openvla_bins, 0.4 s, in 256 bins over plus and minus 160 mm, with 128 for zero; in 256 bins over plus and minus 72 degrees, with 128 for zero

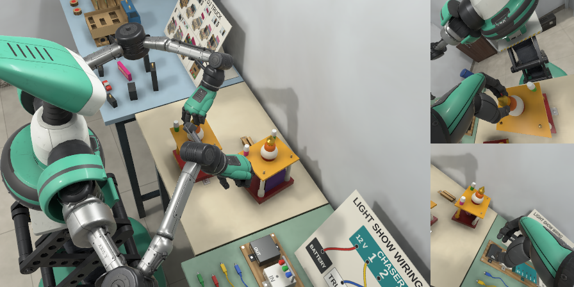R 49 104 1190, 0 64 77, 92 -30 25, 25, tips 14 27 125, 24 67 125, 6 67 125, -10 41 66, -21 39 59. L -65 -68 1415, 0 64 77, 68 -56 47, 17, tips 14 -30 124, 24 -62 125, 6 -62 125, -10 -43 56, -22 -42 51. Base. Camera 1265, 0 -64 -77

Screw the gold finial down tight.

128 128 128 128 128 128 66 128 128 128 128 128 128 128 128 128 128 128 128 128 128 128 128 127 128 128 125 125 51 126 143 133 130 119 131 128 123 130 128 128 128 128 128 128 128 128 128
